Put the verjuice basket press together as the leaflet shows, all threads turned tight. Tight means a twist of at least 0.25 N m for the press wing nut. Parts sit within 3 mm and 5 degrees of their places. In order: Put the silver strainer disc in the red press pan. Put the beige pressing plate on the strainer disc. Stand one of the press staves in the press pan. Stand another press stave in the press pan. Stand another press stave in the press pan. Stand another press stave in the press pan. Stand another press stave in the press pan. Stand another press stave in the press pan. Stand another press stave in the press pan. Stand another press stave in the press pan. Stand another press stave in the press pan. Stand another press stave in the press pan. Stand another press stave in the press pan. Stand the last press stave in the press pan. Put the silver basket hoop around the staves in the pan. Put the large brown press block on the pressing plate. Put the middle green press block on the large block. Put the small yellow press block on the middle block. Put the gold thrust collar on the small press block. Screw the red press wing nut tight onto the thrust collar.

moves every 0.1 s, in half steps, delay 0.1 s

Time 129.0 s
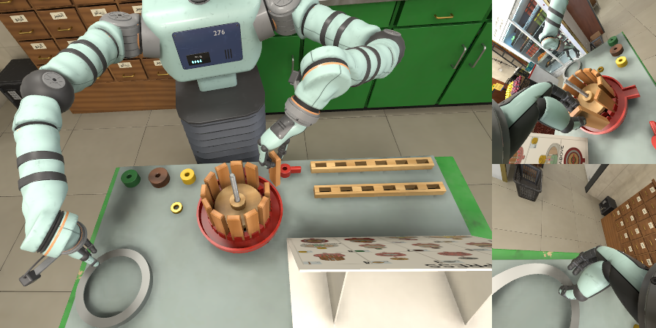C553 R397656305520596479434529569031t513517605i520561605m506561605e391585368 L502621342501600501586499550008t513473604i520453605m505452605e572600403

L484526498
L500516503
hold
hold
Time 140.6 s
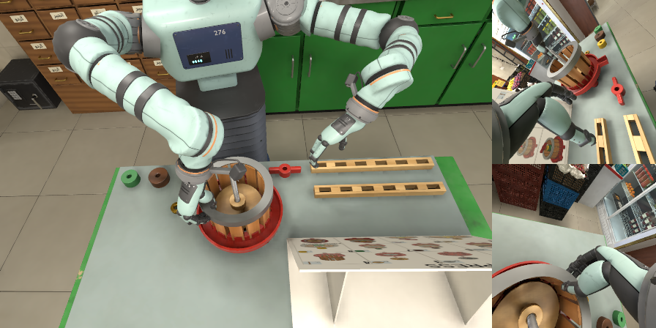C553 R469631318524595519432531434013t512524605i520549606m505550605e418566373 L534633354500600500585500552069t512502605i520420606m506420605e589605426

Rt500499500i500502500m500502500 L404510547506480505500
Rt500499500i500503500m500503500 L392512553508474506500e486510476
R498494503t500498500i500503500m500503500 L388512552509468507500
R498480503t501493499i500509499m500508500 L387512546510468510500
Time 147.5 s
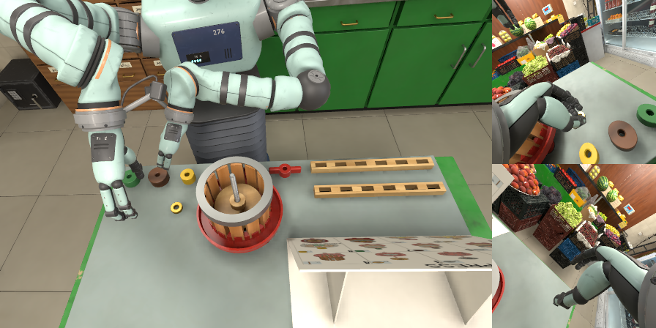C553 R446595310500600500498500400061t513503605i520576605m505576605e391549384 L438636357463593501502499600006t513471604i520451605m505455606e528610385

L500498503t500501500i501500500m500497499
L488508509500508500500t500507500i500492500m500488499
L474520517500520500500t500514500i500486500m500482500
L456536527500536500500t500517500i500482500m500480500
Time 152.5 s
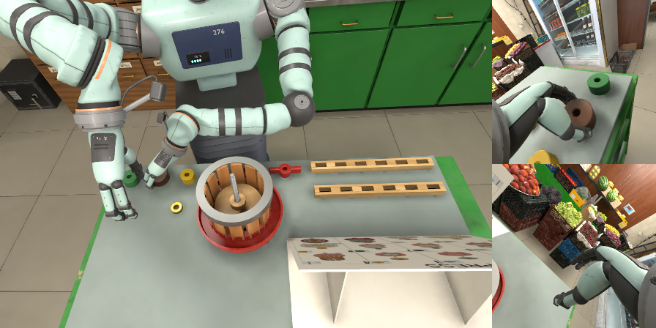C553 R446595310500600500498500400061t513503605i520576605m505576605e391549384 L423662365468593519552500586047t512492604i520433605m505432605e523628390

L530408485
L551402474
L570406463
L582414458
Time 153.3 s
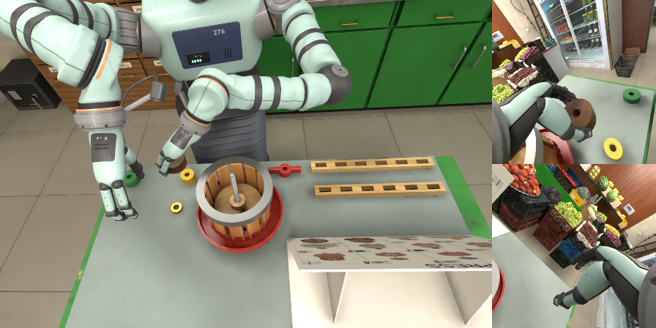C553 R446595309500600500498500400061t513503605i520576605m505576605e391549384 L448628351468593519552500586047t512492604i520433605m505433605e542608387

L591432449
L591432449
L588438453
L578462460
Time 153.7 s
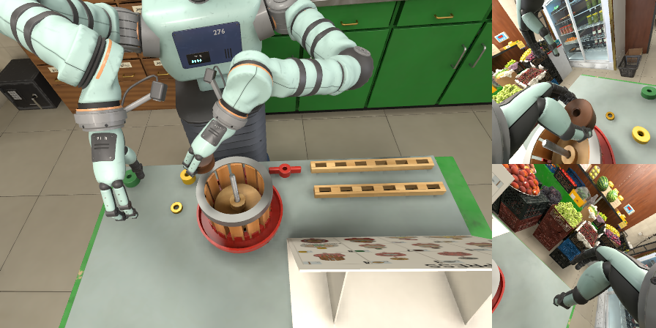C553 R446595310500600500498500400061t513503605i520576605m505576605e391549384 L469613339468593519552500586047t512492604i520433605m505433605e552600390

L562486467
L536506480
L512518494
L500514503
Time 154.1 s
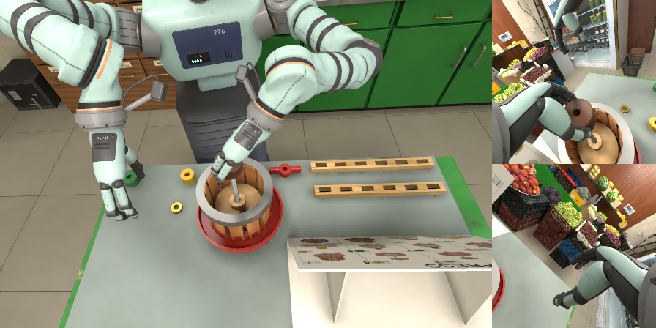C553 R446595310500600500498500400061t513503605i520576605m505576605e391549384 L483610332468593519552500586047t512492604i520433605m505433605e556599392

hold
hold
hold
hold
hold
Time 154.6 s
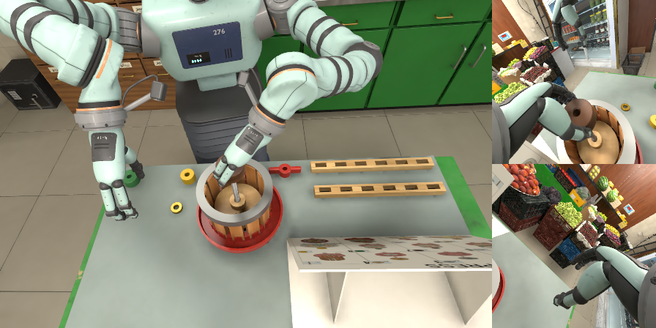C553 R446595310500600500498500400061t513503605i520576605m505576605e391549384 L483611332468593519552500586047t512492604i520433605m505433605e556599392

hold
hold
hold
L498496503
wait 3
L499504504498500496500
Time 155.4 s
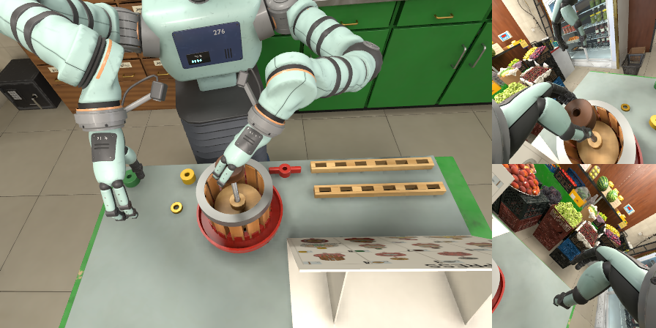C553 R446595310500600500498500400061t513503605i520576605m505576605e391549384 L482611332468593519552500586047t512492604i520433605m505433605e556599392

L498512506497502495500
L499516504498502496500
L500518503
L500524503
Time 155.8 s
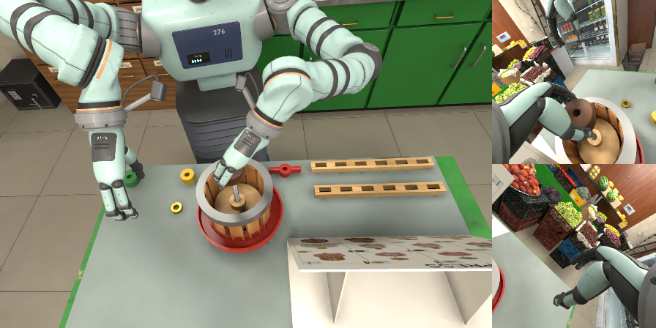C553 R446595310500600500498500400061t513503605i520576605m505576605e391549384 L482614332471594518552500585047t512492604i520433605m505433605e556600392

L498532503
L498548503
L500566503t503483498i499508499
L500572503
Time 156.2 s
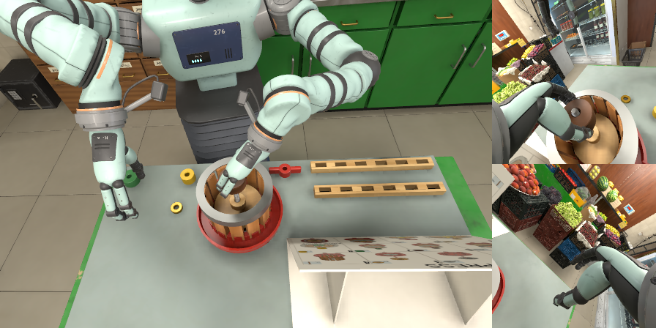C553 R447595310500600500498500400061t513503605i520576605m505576605e391549384 L482624332471594518552500585047t512492604i520433605m505433605e557605393

L498570503
L498554503
L499536504
L499516504
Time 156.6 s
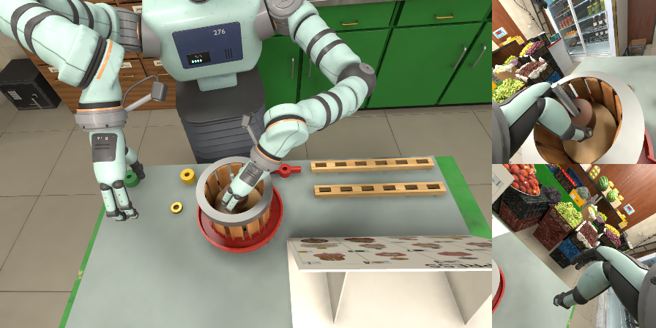C553 R447595309500600500498500400061t513503605i520576605m505576605e391549384 L482638332471594518552500585047t513492604i520433605m505433605e558615395

hold
hold
R488510519500506500500 Lt500491500i499504500m500505500
R474524536500514497500 Lt500501500i500501500m500501500
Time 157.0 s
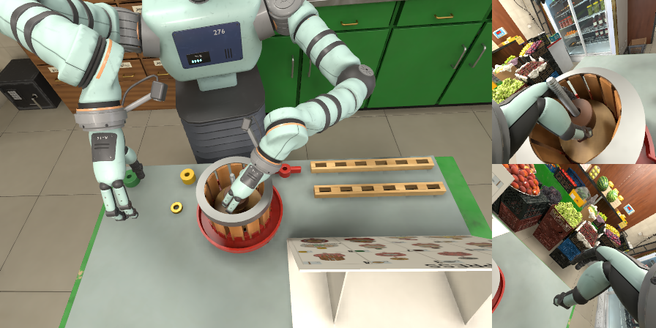C553 R446595310500600500497500400061t513503605i520576605m505576605e391549384 L482640332471594518552500585047t513492604i520433605m505433605e558616395

R462534549499532494500 L498496503i500499500m500499500
R455540556499552494500 Lt500501500i500498500m500498500
R457542558498562493500 Lt500502500i500497500m500498500
R459542555498564493500 L502494501t500503500i500497500m500497500
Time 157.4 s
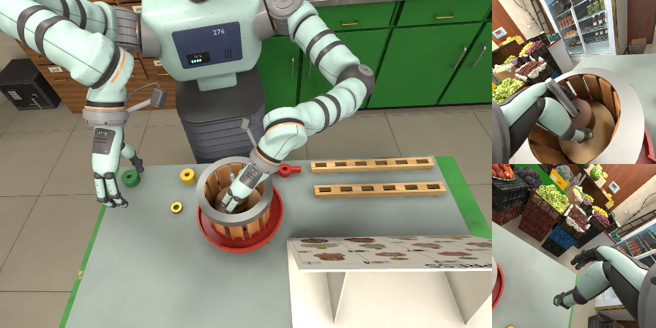C553 R438604320504600498468499405061t513503605i520576605m505576605e384547388 L482640332471594518552500585051t513494604i520431605m505431605e558616395

R461540553498562493500 L502480501t500507500i500491500m500491500
R459540555497564495500 L502462501t500505500
R458540556494564495500 L500450503
R460540557494564495500 L499438504t500496500i500504500m500504500
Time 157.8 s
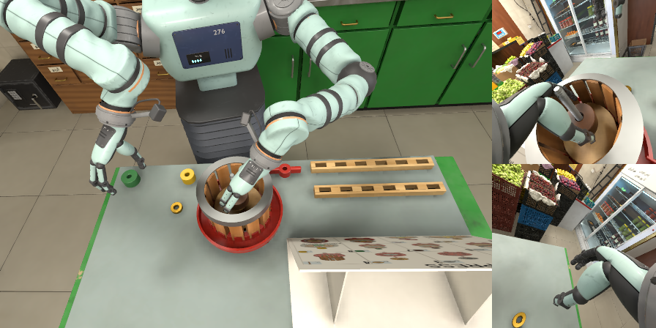C553 R429613332507599492428500430061t513503605i520576605m505576605e382546390 L482634332471594518552500585064t513500605i520423605m505423605e558614395

R461540556495564496500 L498416509497508498500t500495500i500505500m500505500
R461540556495564496500 L498400522495518493500t500495500m500505500e489448489
R461542556494564498500 L497424559491530488500t500498500i500501500m500501500
R461542556493564499500 L500460597488540486500t500492500i499503500m500504499
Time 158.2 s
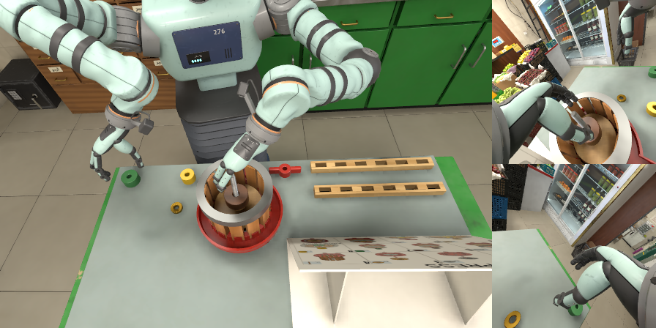C553 R420623343505599484404500471061t513503605i520576605m505576605e382547389 L482617336476595518560500580056t513495605i520427605m505427605e557604393

R462542554492564501500 L527492611487544487500t500498500i500501500m500501500
R463544553493564502500 L558510607487546487500t500493500i500504500m500504500
R468546551493564502500 L576520601486546489500t500502500i500499500m500499500
R467548548493564502500 L582526593486546489500
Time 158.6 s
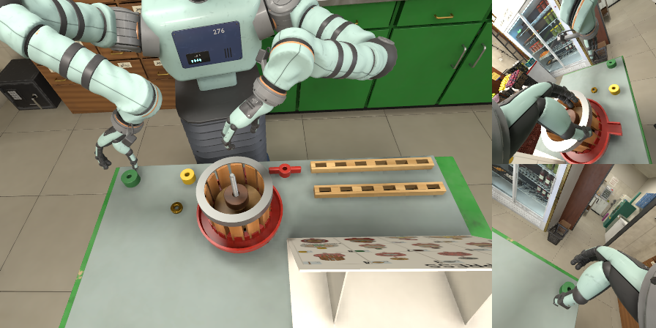C553 R410634356494597477403500526061t513503605i520576605m505576605e380554384 L493617361492599511585501553048t513490605i520430605m505430605e572604403

R470554545493562502500 L577542584485546490500m500498500
R471558540495560503500 L565560572485542493500e551554571
R477562533496552505500 L541562548491530495500e529554551
R483564525496540505500 L518554522495516496500e509542527
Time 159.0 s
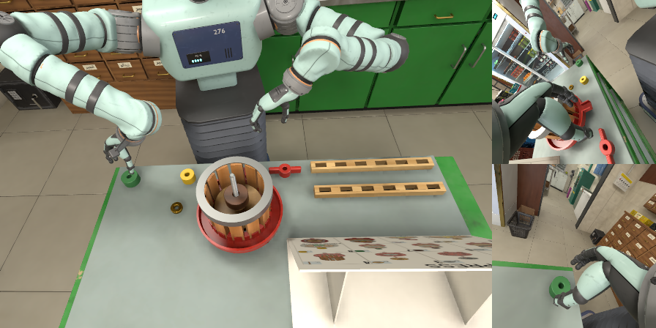C553 R404646364482596478421500562061t513503605i520576605m505576605e377562381 L506626374499600501596501528053t513493605i520428605m505428605e582611416

R490550513497522500500 L507530508
R495532506
R498514503500500500500
hold
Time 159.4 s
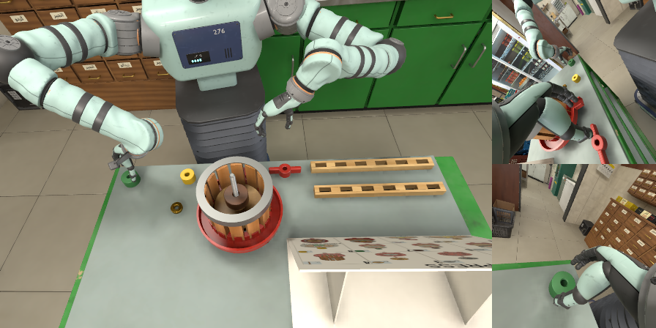C553 R403656366478595479431500572061t513503605i520576605m505576605e376572377 L507632376500600500597500523053t513493605i520428605m505428605e584616420

hold
L499498502
hold
L499498502
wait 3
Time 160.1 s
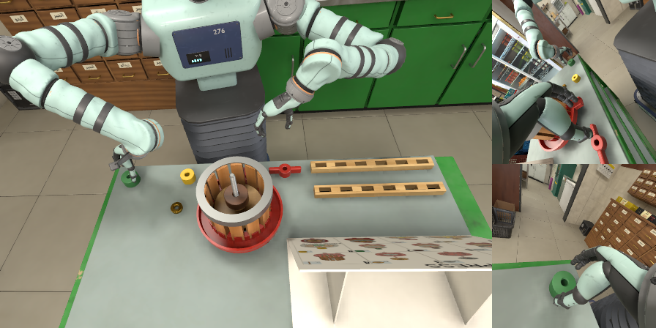C553 R403656366478595479431500572061t513503605i520576605m505576605e376571377 L507632376500600500597500523053t513493605i520428605m505428605e584616420

hold
R498498503
R496498502
hold
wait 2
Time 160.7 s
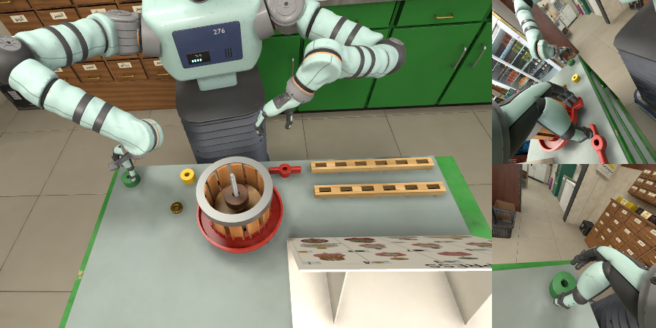C553 R402656366478595479431500572061t513503605i520576605m505576605e376571377 L507632376500600500597500523053t513493605i520428605m505428605e584616420

R499512502
R497526500t500502500i500497500m500497500
R497528500t500504500i500495500m500495500
R499524502t500504500i500495500m500495500
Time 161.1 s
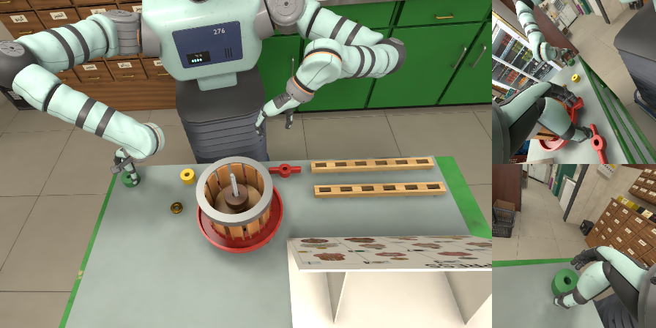C553 R402661365478595479431499572057t513504605i520574605m505574605e376575375 L507632376500600500597500523053t513493605i520428605m505428605e584616420

R500514503t500504500i500495500m500495500
Rt500504500i500495500m500495500
Rt500504500i500495500m500495500
Rt500504500i500495500m500495500
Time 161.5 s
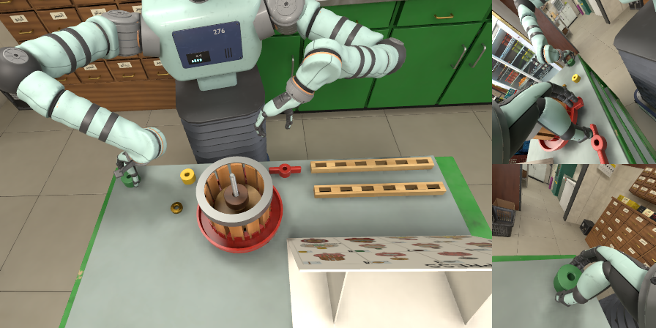C553 R402663366478595479431500572048t513508605i520568605m505568605e377576375 L507632376500600500597500523053t513493605i520428605m505428605e584616420

Rt500504500i500495500m500495500
Rt500499500i500495500m500498500
Rt500499500i500499500
Rt500506499i500498499m500498499
Rt501514499i499497500m500495499
Rt501518498i499494499m500493498
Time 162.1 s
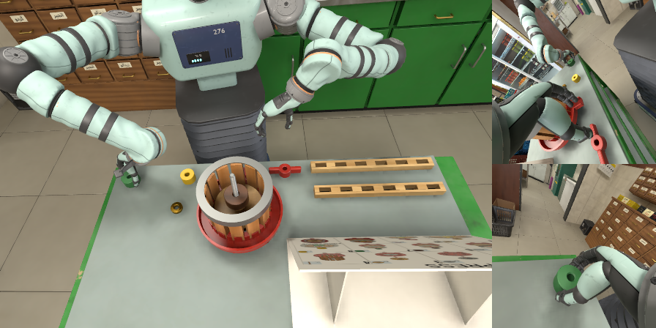C553 R402663365478595479431500572044t513508605i520564605m505565605e377576375 L507632376500600500597500523053t513493605i520428605m505428605e584616420

Rt501515498
R499494502t501515498i499491499m500490498
R499482502t500510499i500494499m500493499
R504466501500498500500
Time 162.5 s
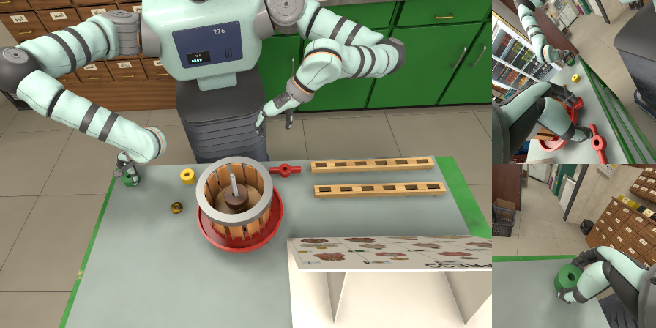C553 R402663365478595479431500572040t513512605i520564605m505565605e377576375 L507632376500600500597500523053t513493605i520428605m505428605e584616420

R521444493500484500500
R540426485500468500500
R553430481500454500500
R560442479500444500500
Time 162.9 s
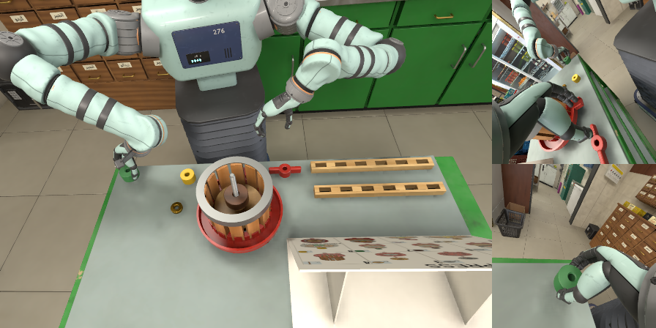C553 R407651363481595476422500563040t513511605i520563605m505564605e379568377 L507632376500600500597500523053t513493605i520428605m505428605e584616420

R564452477500440500500
R564456474500438500500
R564456474498438499500
R564456474498440499500
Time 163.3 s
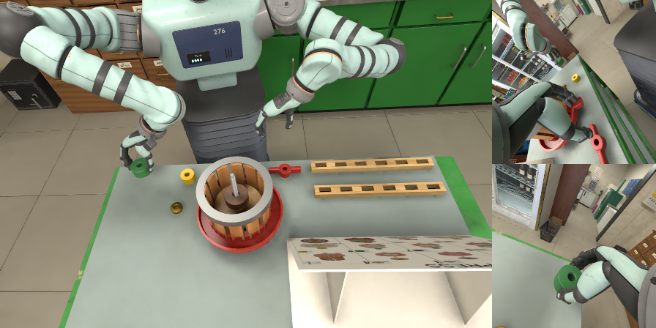C553 R421641358493595471403500523040t513511605i520563605m505564605e390557378 L507632376500600500597500523053t513493605i520428605m505428605e584616420

R564456474498440499500
R562454473498440499500t501513498i499494499m500493498
R562454473500440500500t501515498i499493499m500492498
R564456474500440500500t501516498m500491498
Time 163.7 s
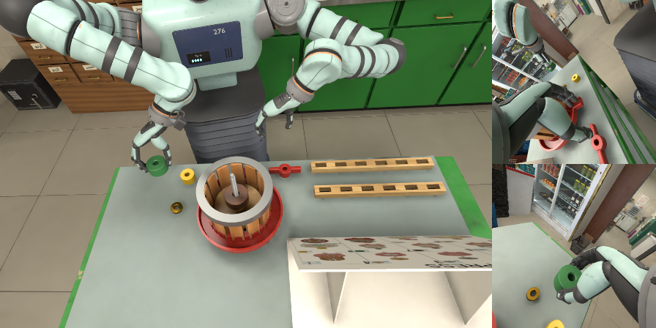C553 R436631351507595470403500476040t513511605i520563605m506564605e396550382 L507632376500600500597500523053t513493605i520428605m505428605e584616420

R564456474498438499500
R562456473498438499500
R562456473500440497500
R562454470500440497500
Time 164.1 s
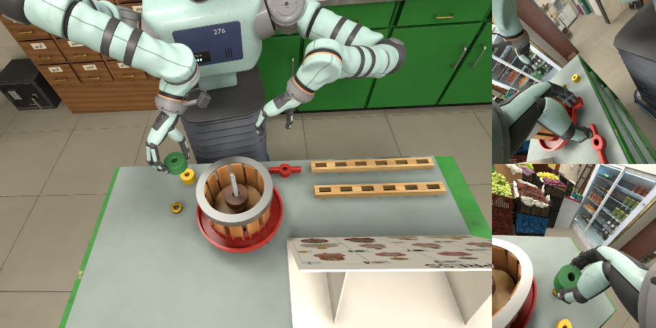C553 R451622345519595477424499435040t513511605i520563605m506564605e397546385 L508632376500600500597500523053t513493605i520428605m505428605e584616420

R562454470500440497500
R564456471500438497500
R565458470500438497500
R565460470500442497500
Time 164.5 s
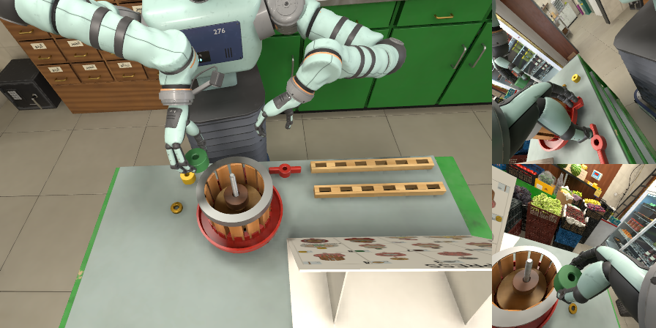C553 R466613339528595488462500408040t513511605i520563605m506564605e394547385 L507632376500600500597500523053t513493605i520428605m505428605e584616420

R564476471500454497500
R558496475500470497500
R535512484500486497500
R511518496500496497500
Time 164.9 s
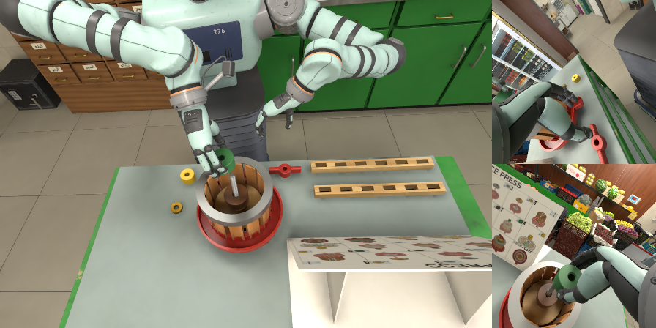C553 R481608333530595499496500400040t513511605i520563605m506564605e398551381 L507632376500600500597500524053t513493605i520428605m505428605e584616420

R499512502t502514498i499494499m499493498
Rt502511498i499495499m499494498
R496498502500500500500
hold
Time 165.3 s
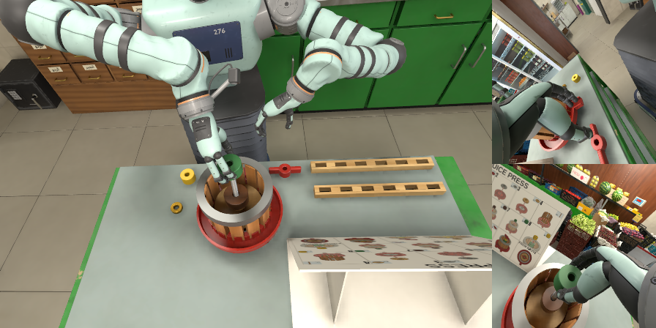C553 R482611332531595499498500400040t513511605i520563605m505564605e399553379 L507632376500600500597500523053t513493605i520428605m505428605e584616420

Rt500512499
hold
hold
hold
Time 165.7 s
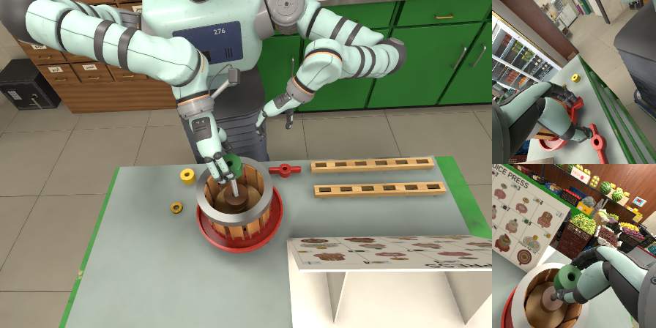C553 R482611332531595499498500400040t514511604i520563605m505564605e399553379 L508632376500600500597500523053t513493605i520428605m505428605e584616420

hold
R496498502
hold
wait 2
R499504502499500504500
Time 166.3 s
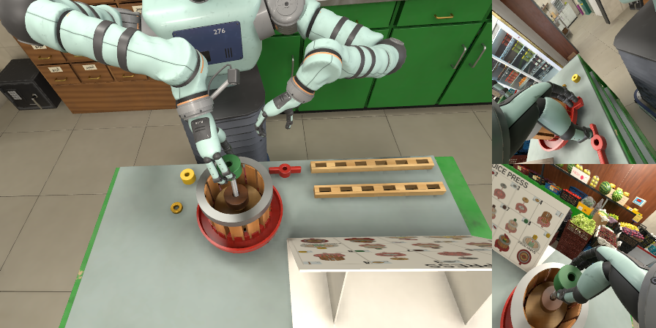C553 R482611332531595499498500400040t513511604i520563605m505564605e399553379 L507632376500600500597500523053t513493605i520428605m505428605e584616420

R502512501499500507500
R502514501499500504500t499512499m501494499
R499516502
R496518502
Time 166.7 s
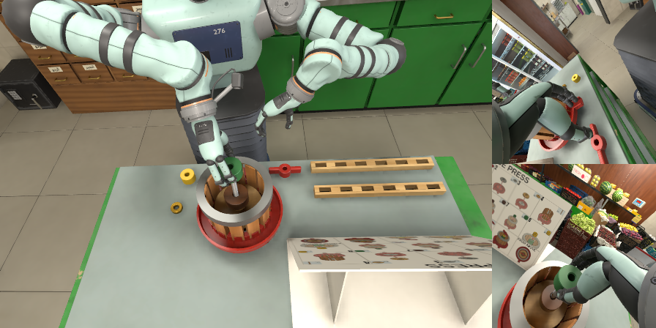C553 R483613332528596499498499400040t513511605i520563605m505564605e401554379 L508632376500600500597500523053t513493605i520428605m505428605e584616420

R496520502
R498532503
R498548503
R498556503
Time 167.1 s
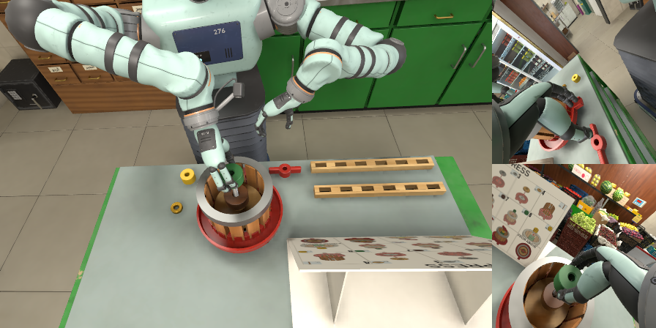C553 R483619332528596499498499400040t512511605i520563605m506564605e402556377 L508632376500600500597500523053t513493605i520428605m505428605e584616420

R498556503t501513498i499494499m500493498
R498542503t501512498i499495499
R496526502
R498510503
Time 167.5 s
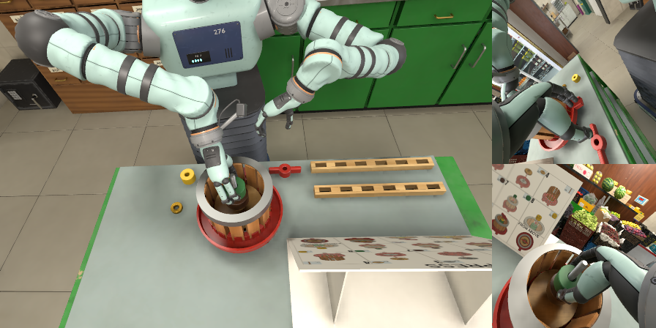C553 R483632332528596499498499400040t512511604i520563605m506564605e403562374 L508632376500600500597500523053t513493605i520428605m505428605e584616420

hold
Rm499494499
hold
Rt500508500i499496500m500495499
Rt500503500i500499500m500498500
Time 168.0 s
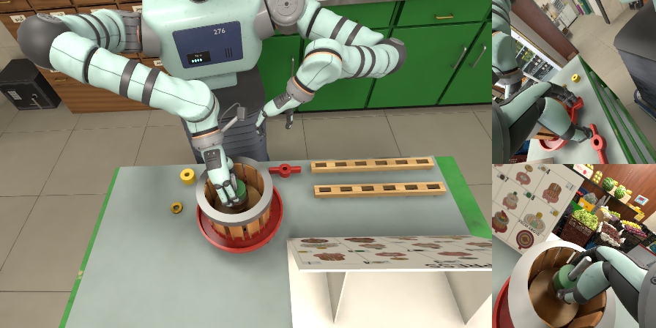C553 R483633332528596499498499400041t513511604i520564605m506564605e403563374 L508632376500600500597500523053t513493605i520428605m505428605e584616420

R497496500t500499500i500501500m501500500
Rt500499500i500501500m500501500
Rt500498500i500502500m500502500
Rt500498500i500503500m500503500
R498494503t500495500i500507500m500507500
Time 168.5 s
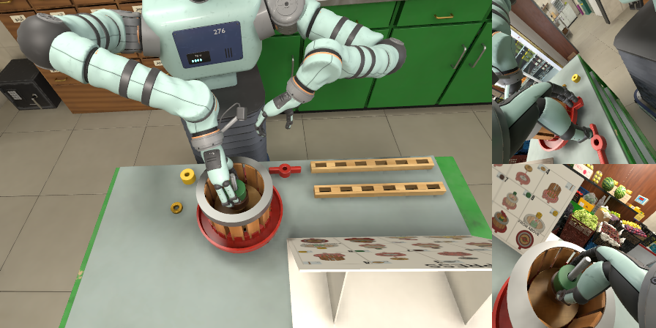C553 R482633332528596499498499400045t513509604i520565605m506566606e403563374 L507632376500600500597500523053t513493605i520428605m505428605e584616420

R498482503t500494500i500509500m500509500
R498466503t500502500i500501500m500501500
R496448502m500497500
R489432504500500503500t500505500 L493498502
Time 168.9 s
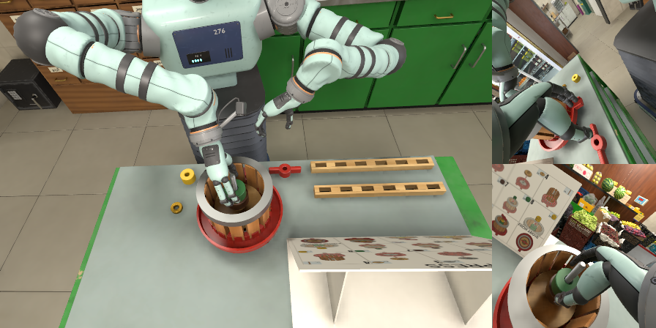C553 R482626332527596499498499400051t513507604i520570605m506571606e402559376 L507632376500600500597500523053t513493605i520428605m505428605e584616420

R463424511501500508500t500503500 L477502500
R434422519500500513500 L455508495
R413430523500500516500 L420514488
R403440526501500518500 L394522483
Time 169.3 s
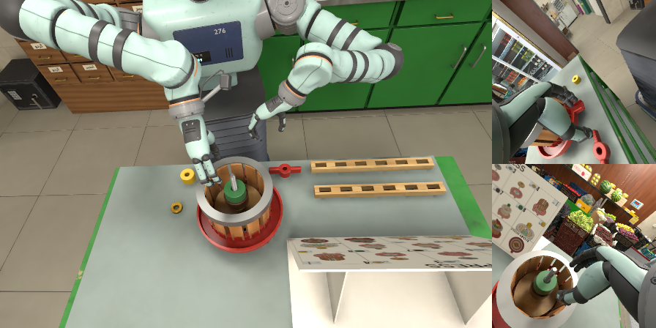C553 R470611335519598499498499400047t513510604i520569605m506569606e392550383 L498635374500600500597500523053t513493605i520428605m505428605e578618413

R398448526502502520500 L382524481500500500500e415530427
R399450527502502520500 L380524481e406530431
R402450527502500520500 L380526481e402524440
R408454526502500517500 L381526483e399522451
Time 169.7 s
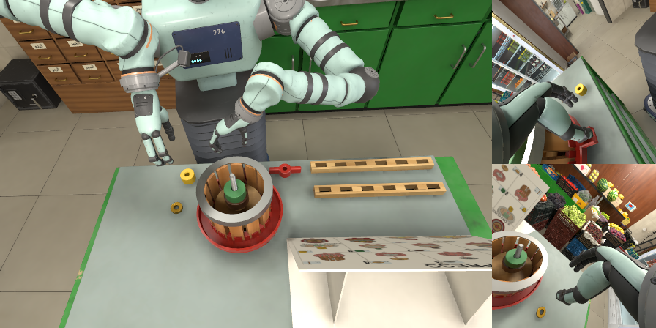C553 R450601340508600499498499400047t513510604i520569605m506569606e381545391 L475640370501600501597499523053t513493605i520428605m505428605e563622401

R430464521501500511500 L383528484e397522462
R455476515501500508500 L387534485e400524472
R477488507 L412540486e419528487
L439544490
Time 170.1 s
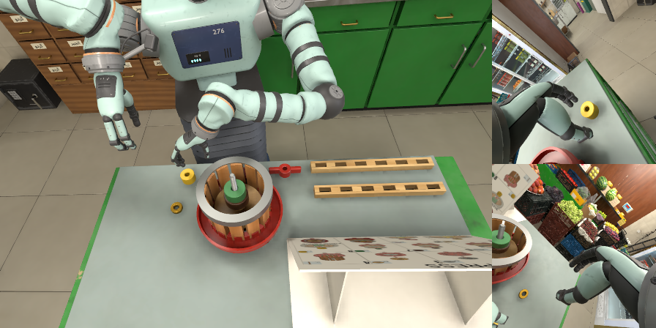C553 R436595343500600500498500400047t513510604i520569605m506569606e370543400 L450648366501600501597499523053t513493605i520428605m505428605e541626391

R503496502 L470538496
L492528501
L499512504
L500502503
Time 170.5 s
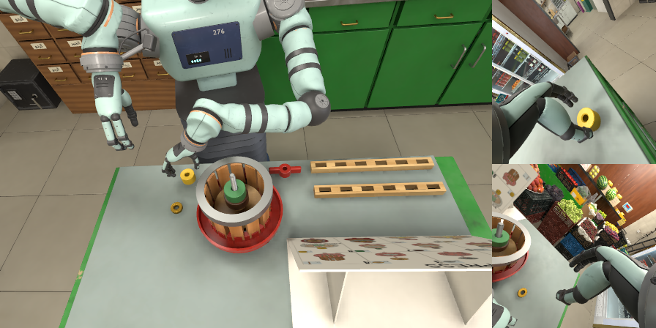C553 R436595343500600500498500400047t513510604i520569605m506569606e370543401 L444656365500600500597500523053t513493605i520428605m505428605e533631392

hold
hold
hold
hold
hold
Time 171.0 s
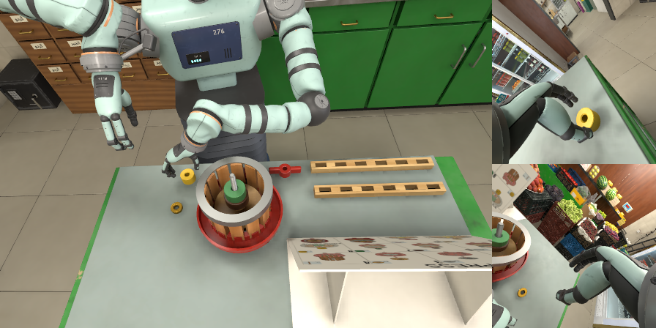C553 R436595343500600500498500400047t513510604i520569605m506569606e370543401 L444656364500600500597500523053t513493605i520428605m505428605e533632392

hold
hold
R505496504 L503496502
R506496502
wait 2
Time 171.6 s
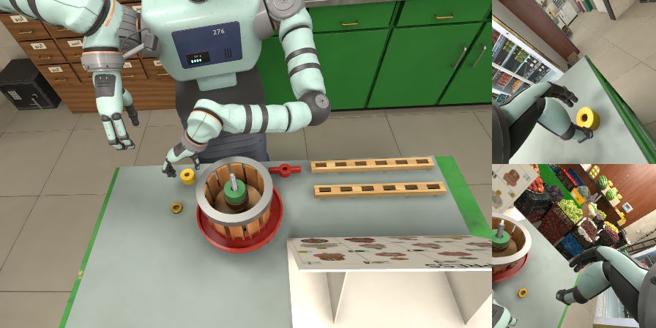C553 R437595343500600500498500400047t513510604i520569605m506569606e370543400 L444656365500600500597500523053t513493605i520428605m505428605e533632392

hold
L502510501
L503524500t500497500i500503500m500503500
L503528500t500495500i500505500m500505500
L502524501m500505500
